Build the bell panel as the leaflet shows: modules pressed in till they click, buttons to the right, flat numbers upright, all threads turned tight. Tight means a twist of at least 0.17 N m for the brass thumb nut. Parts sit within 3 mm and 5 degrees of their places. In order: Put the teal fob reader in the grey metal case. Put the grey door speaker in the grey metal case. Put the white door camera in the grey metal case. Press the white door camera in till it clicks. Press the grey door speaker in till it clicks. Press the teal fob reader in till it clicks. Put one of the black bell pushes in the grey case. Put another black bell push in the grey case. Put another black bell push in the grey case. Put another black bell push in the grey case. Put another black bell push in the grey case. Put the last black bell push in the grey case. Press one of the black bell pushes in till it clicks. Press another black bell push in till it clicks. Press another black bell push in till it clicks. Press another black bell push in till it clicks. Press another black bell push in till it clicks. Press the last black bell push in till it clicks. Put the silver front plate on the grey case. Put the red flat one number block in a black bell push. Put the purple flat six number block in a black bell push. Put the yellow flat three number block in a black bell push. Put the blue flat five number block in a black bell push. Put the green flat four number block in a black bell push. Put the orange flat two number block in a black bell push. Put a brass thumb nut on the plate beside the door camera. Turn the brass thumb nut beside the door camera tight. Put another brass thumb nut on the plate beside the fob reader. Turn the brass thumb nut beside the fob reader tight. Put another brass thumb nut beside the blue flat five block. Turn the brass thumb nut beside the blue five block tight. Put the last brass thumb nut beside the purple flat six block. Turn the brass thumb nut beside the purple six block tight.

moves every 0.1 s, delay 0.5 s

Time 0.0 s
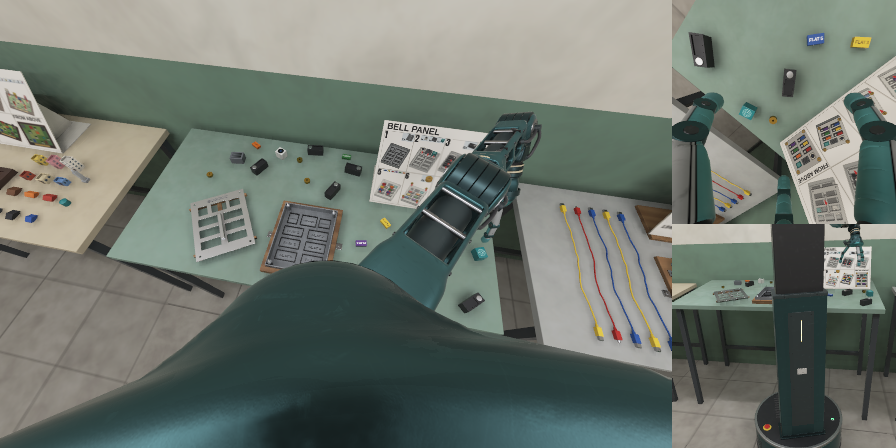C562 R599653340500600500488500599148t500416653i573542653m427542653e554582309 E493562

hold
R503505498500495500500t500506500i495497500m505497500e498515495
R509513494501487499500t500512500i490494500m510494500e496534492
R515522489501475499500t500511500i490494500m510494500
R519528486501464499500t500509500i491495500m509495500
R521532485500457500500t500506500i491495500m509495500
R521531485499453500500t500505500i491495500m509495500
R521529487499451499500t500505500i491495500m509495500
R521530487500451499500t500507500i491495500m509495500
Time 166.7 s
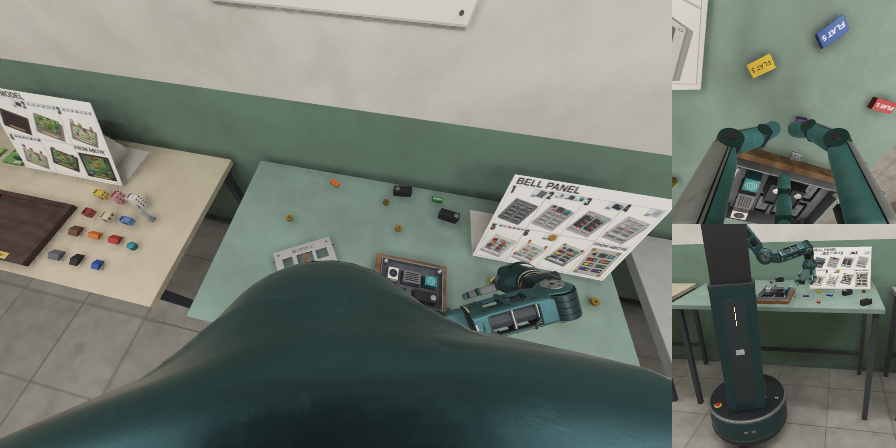C562 R615684290500600500463500407056t500486653i513507652m431540653e545634258 E493562

B489499539
R500500500 B492500526
B496500514
R501500499 B497500505
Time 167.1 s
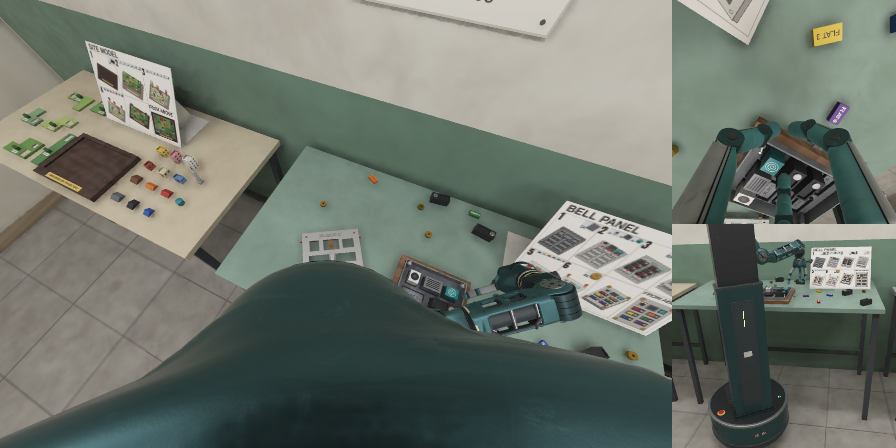C562 R616684290500600500463500407056t500486653i513507652m431540653e545634258 E493562

B491500504
B482500507
B472499511
B464499515
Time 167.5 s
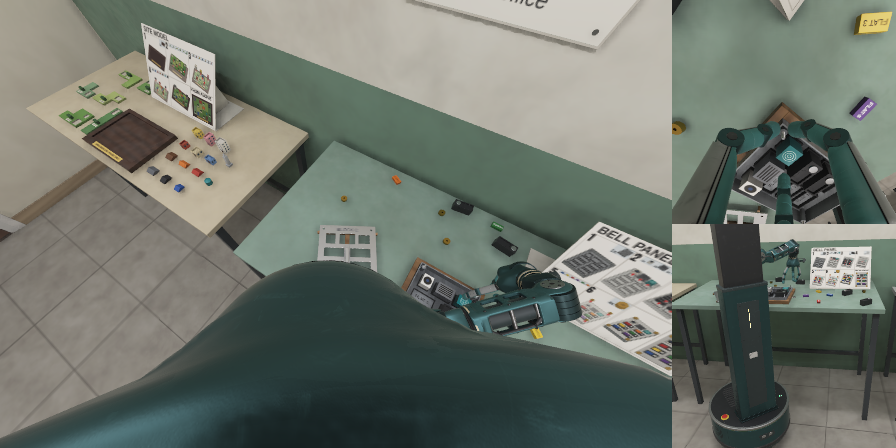C562 R616684290500600500463500407056t500486653i513507652m431540653e545634258 E493562

B456499517
B449499519
R500500500 B443499523
B437498526
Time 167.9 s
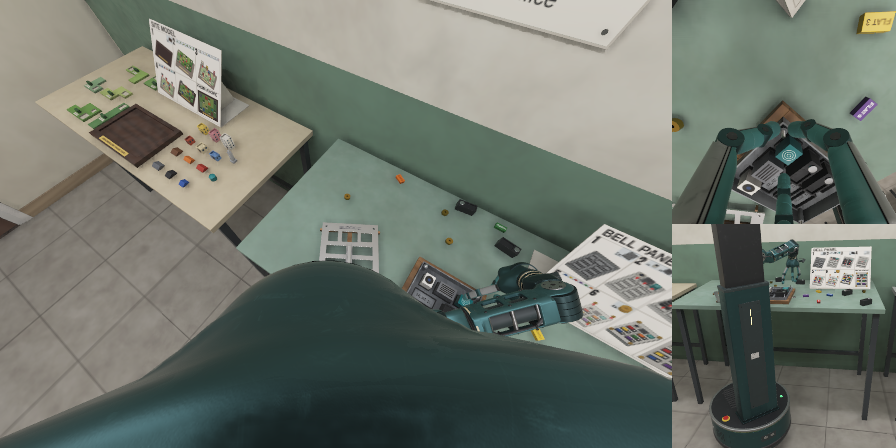C562 R616684289500600500463500407056t500486653i513507652m431540653e545633256 E493562

B433498529
B430498529
B428498529
B426498531
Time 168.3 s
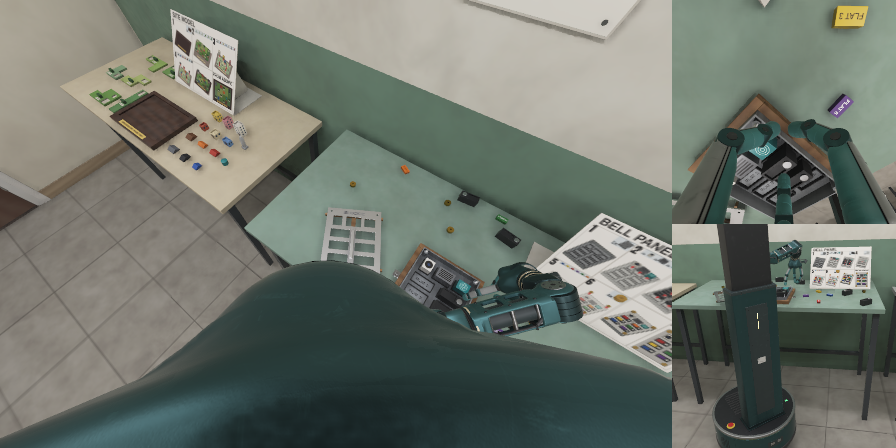C562 R616684289500600500463500407056t500486653i513507652m431540653e545634258 E493562

B426498531
B428498531
B430498530
B434498528
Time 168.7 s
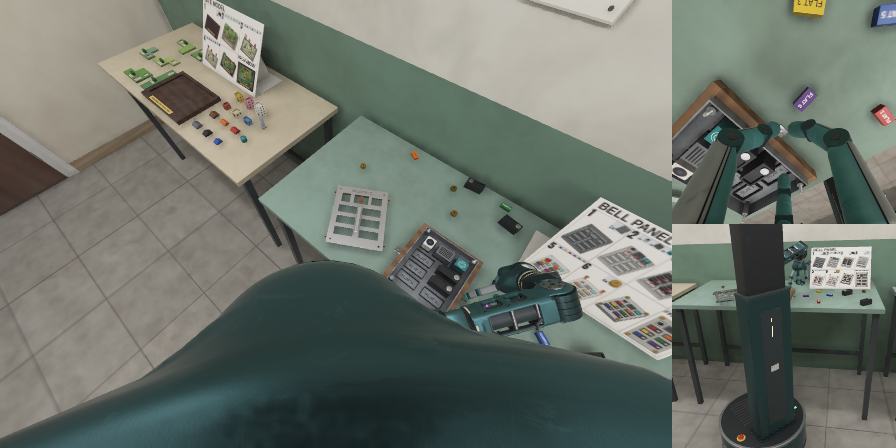C562 R616684290500600500463500407056t500486653i513507652m431540653e545634258 E493562

R500500501 B439498525
B444498523
B450499520
B457499517
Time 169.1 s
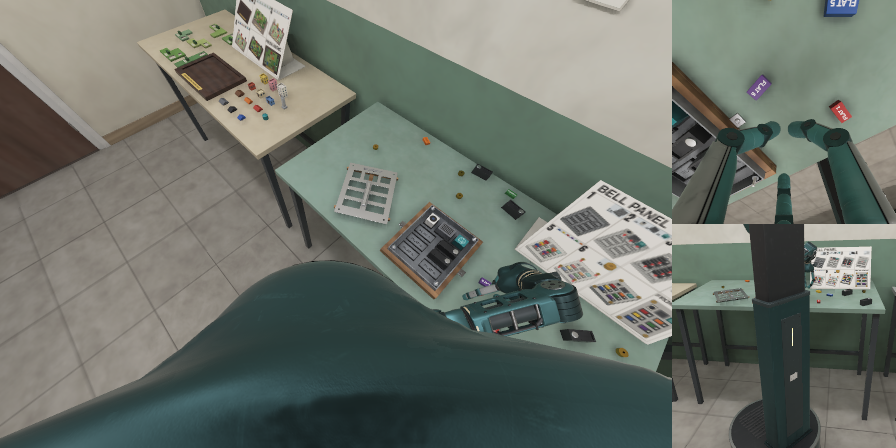C562 R616684290500600500463500407056t500486653i513507652m431540653e545634258 E493562

B466499514
R500500501 B474499511
B483500506
B492500502
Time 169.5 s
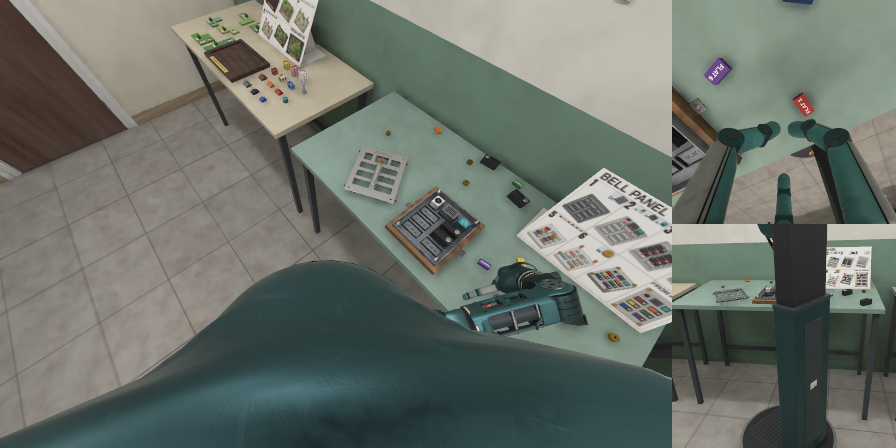C562 R616684290500600500463500407056t500486653i513507652m431540653e545634259 E493562

B501500498
B508500490
B514499480
B520499469
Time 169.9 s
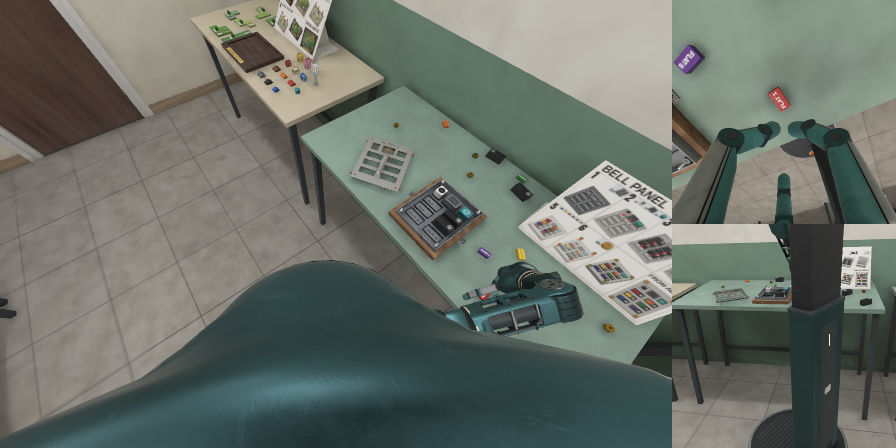C562 R616684290500600500463500407056t500486653i513507652m431540653e545634259 E493562

B526499460
R501501500 B531498451
B535498441
B539498435
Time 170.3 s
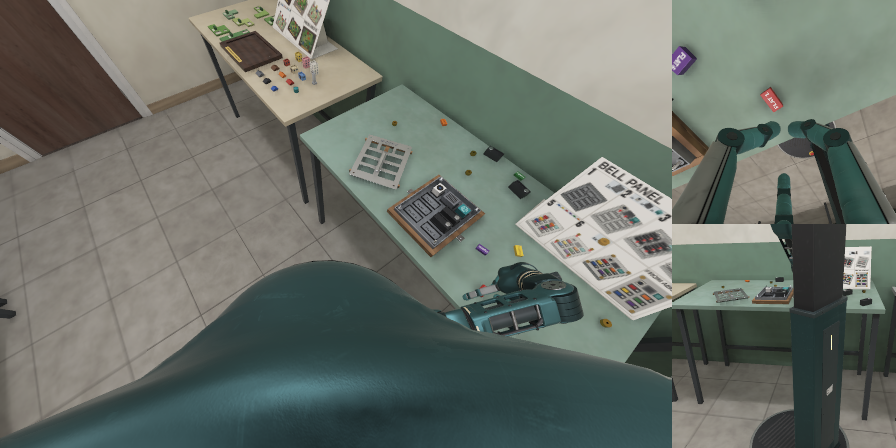C562 R616684290500600500463500407056t500486653i513507652m431540653e545634258 E493562

R500500500 B543497429
B546497422
B548496418
B548496418
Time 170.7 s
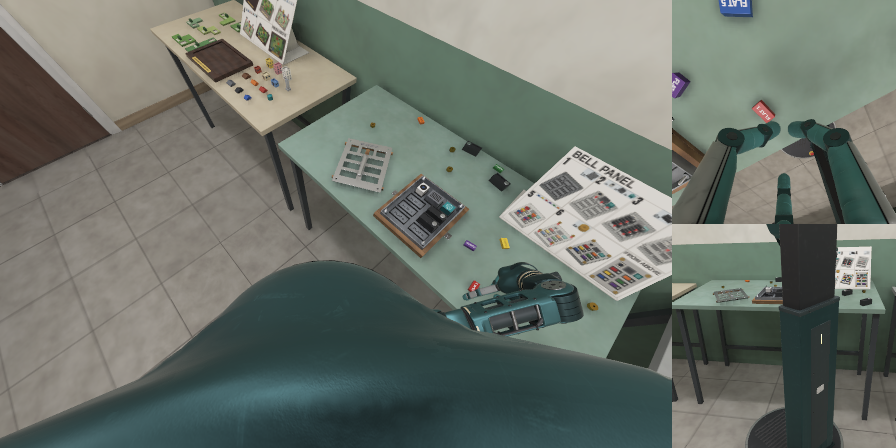C562 R616684290500600500463500407056t500486653i513507652m431540653e545634258 E493562

B548496417
B548496419
B547496421
B544497425
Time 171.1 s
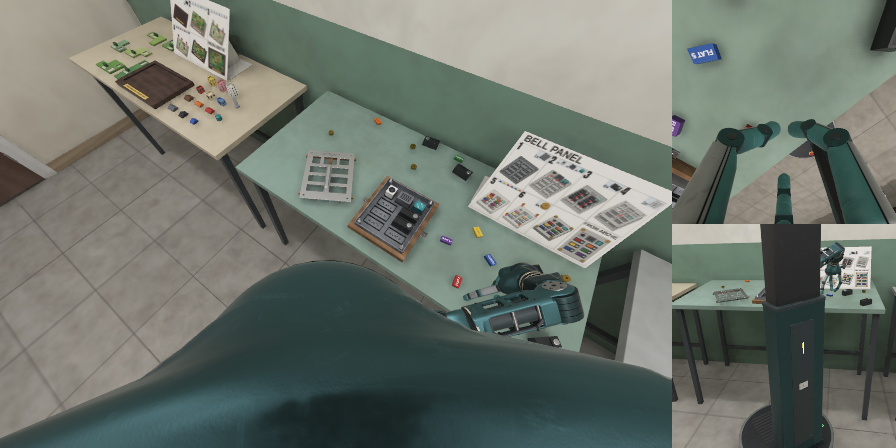C562 R616684289500600500463500407056t500486653i513507652m431540653e546634258 E493562

B541497431
B537497437
B533498444
B527498454
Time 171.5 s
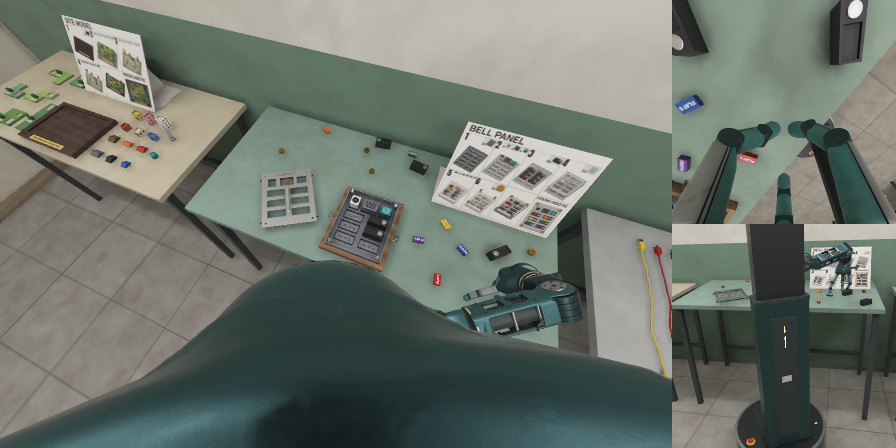C562 R616684289500600500463500407056t500486653i513507652m431540653e546634258 E493562

B522498463
R500500500 B516499473
B510499485
R499499501
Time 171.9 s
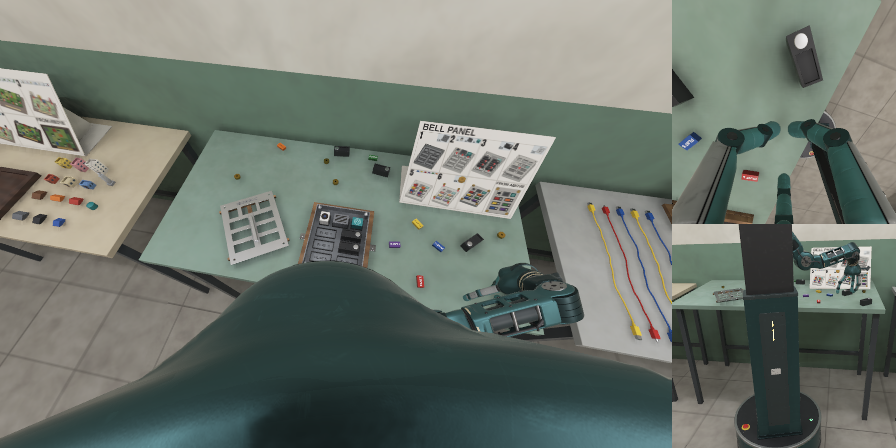C562 R616684289500600500463500407056t500486653i513507652m431540653e546633257 E493562

hold
hold
hold
hold
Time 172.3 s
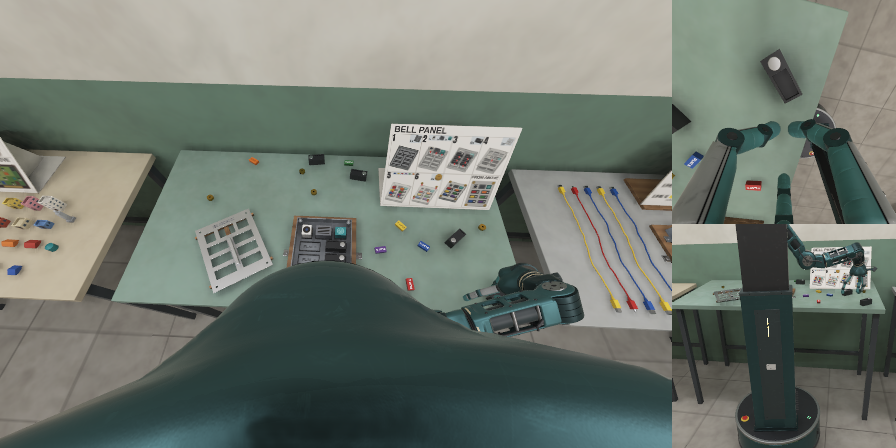C562 R616684289500600500463500407056t500486653i513507652m431540653e545633257 E493562

hold
hold
hold
R501500500 B500500500
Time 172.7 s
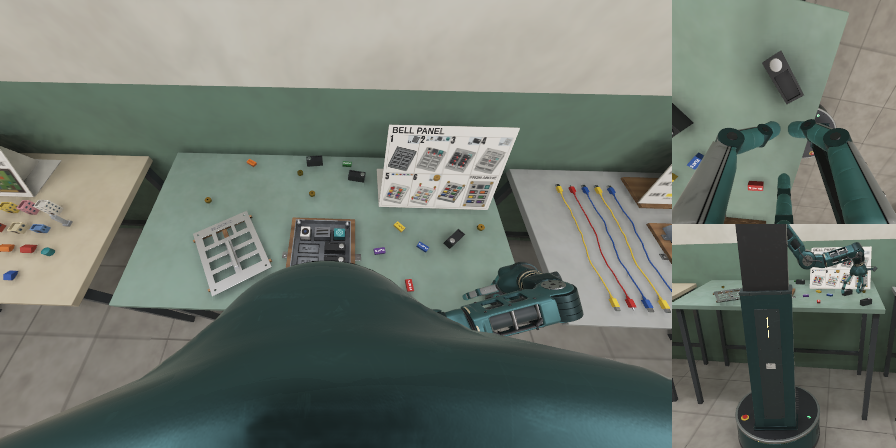C562 R616684290500600500463500407056t500486653i513507652m431540653e545634258 E493562

R508500503
R517501507
R526504512
R530508513
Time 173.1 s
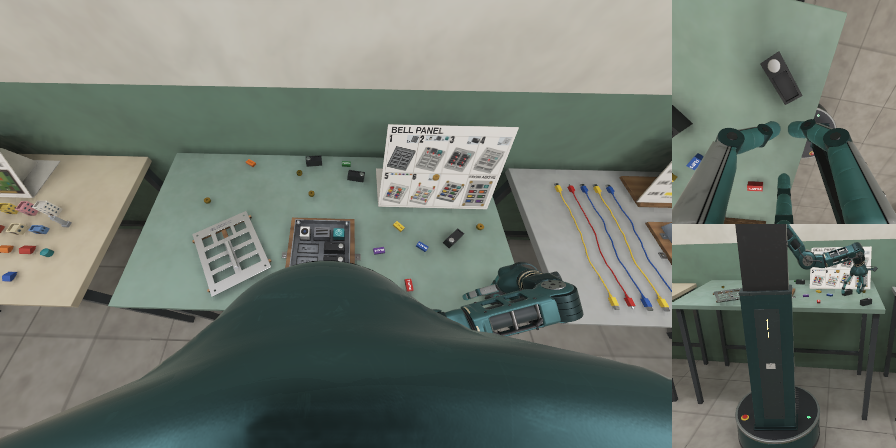C562 R616684290500600500463500407056t500486653i513507652m431540653e545634258 E493562

R523511509
R511513504
R502509501
hold
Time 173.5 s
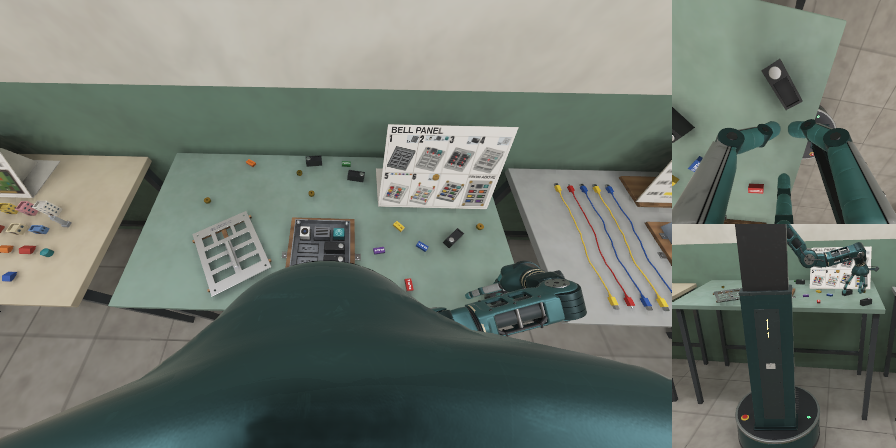C562 R619684291500600500463500407056t500486653i513507652m431540653e549631259 E493562

hold
hold
hold
Rt500491500i511506501m505497500
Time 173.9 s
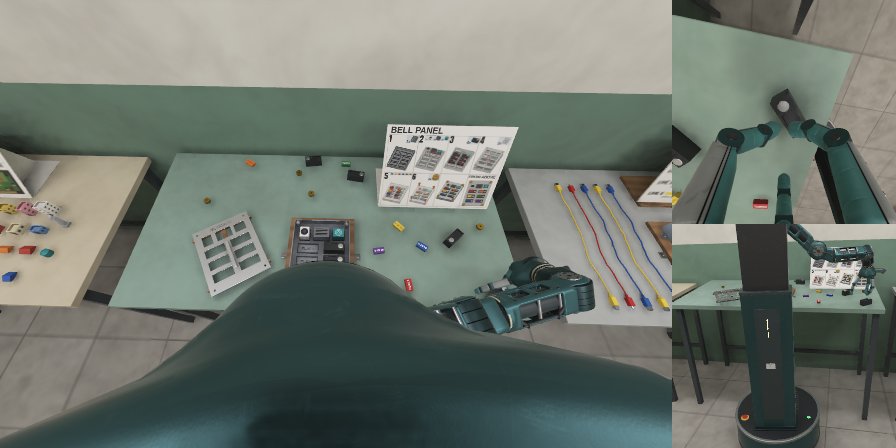C562 R628689295499600500463500407056t500486653i513507652m431540653e558622262 E493562

Ri510506500m516490504
Ri510506500m521488504
Rt500497500i512507500m521488503
Ri513507501m521488501
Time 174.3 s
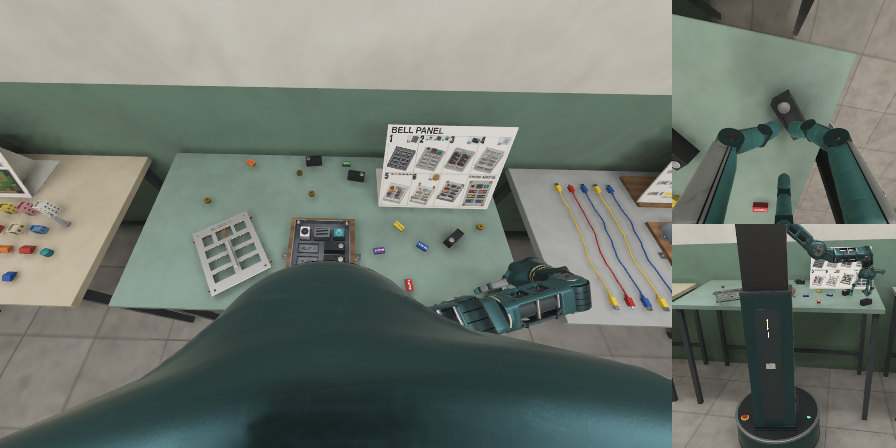C562 R628689295500600500463500407056t500486653i513507652m431540653e558622262 E493562

Ri512507501m521488499
Ri508504500m520488497
Rm517490496
R500500500
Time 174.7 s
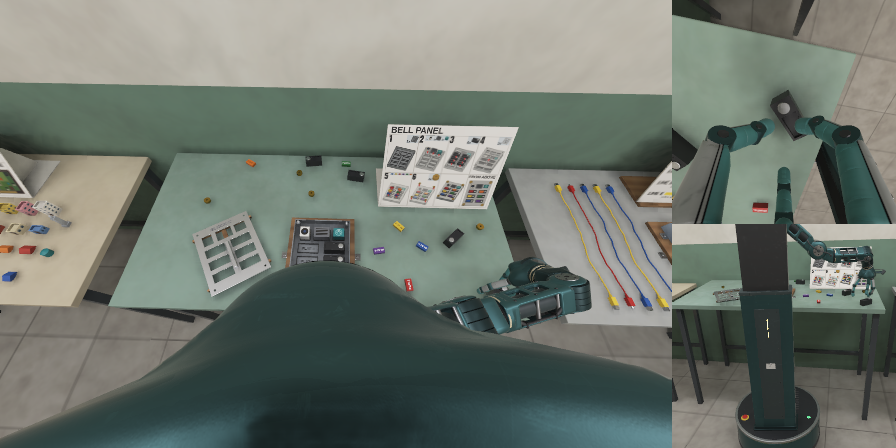C562 R628689295500600500463500407058t500478653i522513652m444532656e558622262 E493562

Rm505497498
hold
hold
R499506501
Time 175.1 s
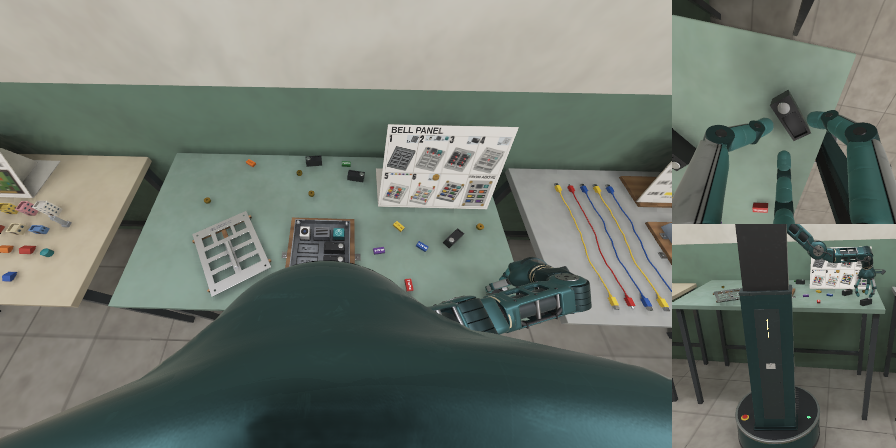C562 R628689295500600500463500407050t500476653i535520653m469518656e558622262 E493562

R498513501
R498516501
R500515500
R501512499
R501509498
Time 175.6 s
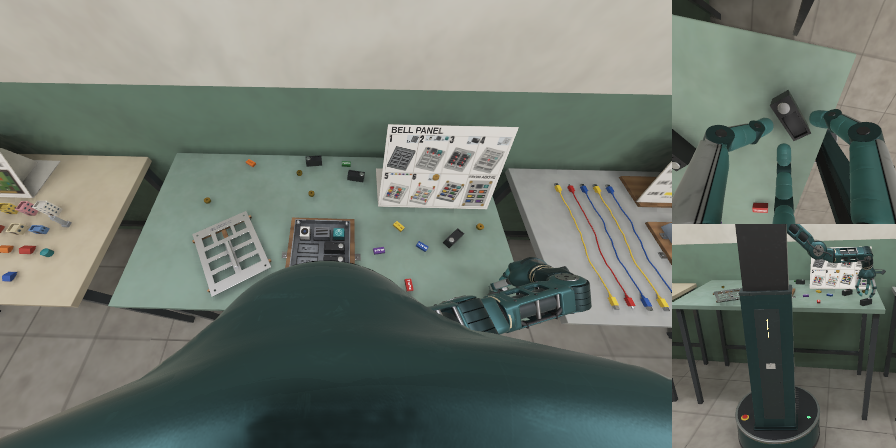C562 R628690295500600500463500407043t500476653i537521653m480512653e558622262 E493562

R501505498
hold
hold
hold
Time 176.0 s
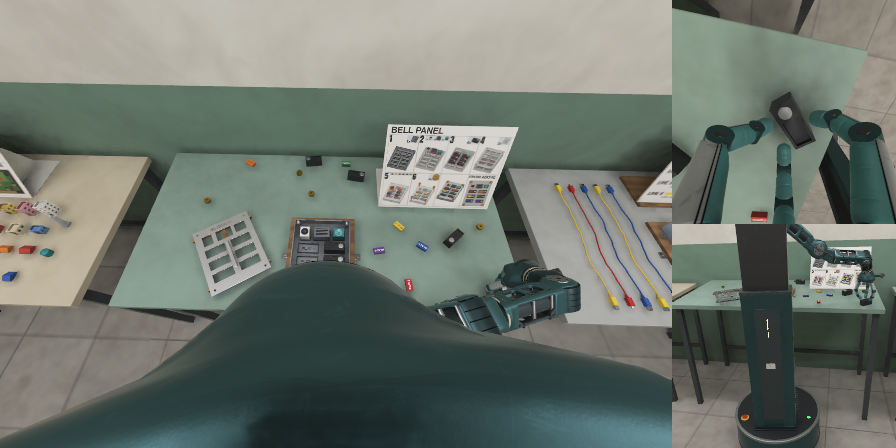C562 R628695295500600500463500407043t500476653i537521653m480512653e559621263 E493562

hold
Ri488493501
hold
Ri487493500
